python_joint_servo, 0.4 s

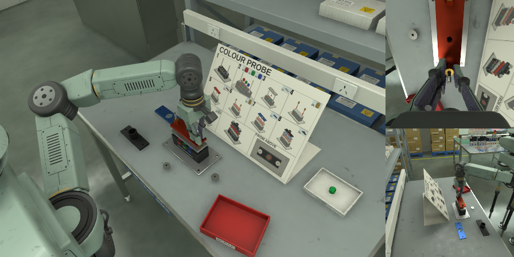R joints -72 111 79 110 67 92 51, 657 100 122, 0 0 -100, 100 -2 0, 13. Torso joints 587. Base. Camera 267 -413 820, 41 56 -72, 73 -67 -11
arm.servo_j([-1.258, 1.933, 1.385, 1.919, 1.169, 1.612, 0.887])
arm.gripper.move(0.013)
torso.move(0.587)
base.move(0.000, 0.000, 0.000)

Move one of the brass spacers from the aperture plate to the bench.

arm.servo_j([-1.255, 1.973, 1.329, 1.868, 1.115, 1.667, 0.906])
arm.gripper.move(0.010)
